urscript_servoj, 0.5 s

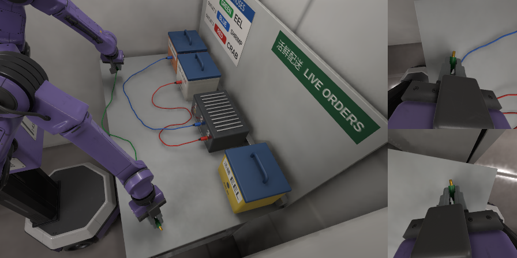R joints 149 -4 -17 122 -26 -20 91, 447 -417 56, 15 -39 -91, -93 -36 0, 15. L joints 158 -17 -11 129 -5 -27 89, 418 357 89, 11 42 -90, 96 -27 0, 14. Torso joints 650. Base. Camera 428 -590 797, 28 54 -80, 94 -31 12
servoj([2.5930, -0.0648, -0.3006, 2.1245, -0.4603, -0.3462, 1.5942]) # right
rq_move(216) # right
servoj([2.7526, -0.2968, -0.1852, 2.2482, -0.0819, -0.4763, 1.5596]) # left
rq_move(217) # left
set_torso([0.650])
set_base([0.000, 0.000, 0.0000])

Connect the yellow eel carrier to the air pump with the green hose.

servoj([2.5836, 0.1151, -0.2514, 1.9828, -0.6571, -0.3184, 1.3107]) # right
rq_move(254) # right
servoj([2.7530, -0.2400, 0.0732, 2.0619, -0.2785, -0.5476, 1.5444]) # left
rq_move(254) # left
set_base([0.000, 0.000, 0.0001])
